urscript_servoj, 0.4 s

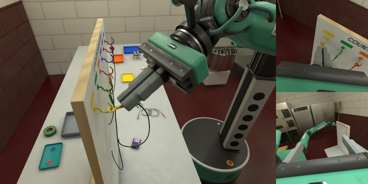R joints 80 29 -12 123 -69 69 16, 347 -80 837, -1 100 -7, 100 1 -1, 110. L joints 105 94 -89 82 58 -53 -144, 549 858 550, 67 54 -52, 65 -76 5, 3. Torso joints 803. Base. Camera 498 1070 727, 13 -79 -59, -99 -16 -1
servoj([1.3988, 0.5010, -0.2109, 2.1542, -1.2062, 1.2055, 0.2743]) # right
rq_move(0) # right
servoj([1.8279, 1.6396, -1.5500, 1.4398, 1.0053, -0.9308, -2.5050]) # left
rq_move(247) # left
set_torso([0.803])
set_base([0.000, 0.000, 0.0000])

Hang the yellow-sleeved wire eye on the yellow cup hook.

servoj([1.3974, 0.5011, -0.2107, 2.1534, -1.2063, 1.2057, 0.2732]) # right
servoj([1.7908, 1.6913, -1.5922, 1.4989, 0.8988, -0.7451, -2.3376]) # left
rq_move(254) # left
set_base([0.000, 0.000, 0.0003])
